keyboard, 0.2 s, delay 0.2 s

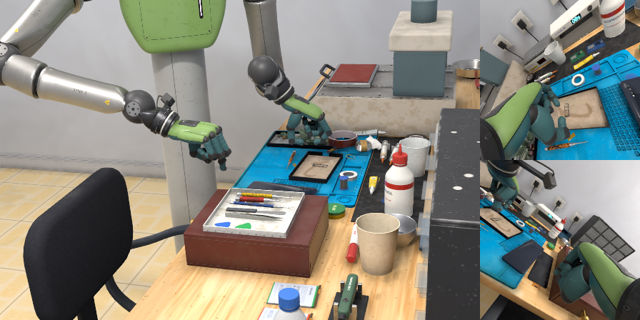R -80 543 1295, 37 92 -10, 89 -39 -25, 0, tips 21 44 80, 17 48 125, 6 44 74, -10 40 66, -22 39 60. L 131 583 1483, 0 100 0, -100 0 5, 13, tips 17 -26 106, 18 -64 107, 6 -44 73, -10 -41 65, -21 -39 58. Camera 644, -3 38 92, 100 7 0

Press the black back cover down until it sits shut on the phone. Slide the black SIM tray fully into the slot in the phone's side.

R> d34 f7 w13 k1 l3 L> d4 f11 w5 q12 x1 index -1 -2 0
